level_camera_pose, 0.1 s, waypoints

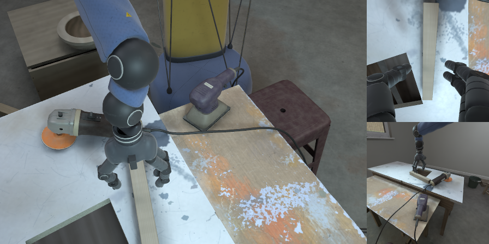R -113 810 495, 1 100 1, 98 -1 19, 79, tips 0 -51 176, 15 50 178, -15 50 179. Camera 997, 0 77 64, 100 0 0
R472703374501600501598499519079t500500500i500500500m500500500

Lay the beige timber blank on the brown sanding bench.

R472709373501600501598499520079
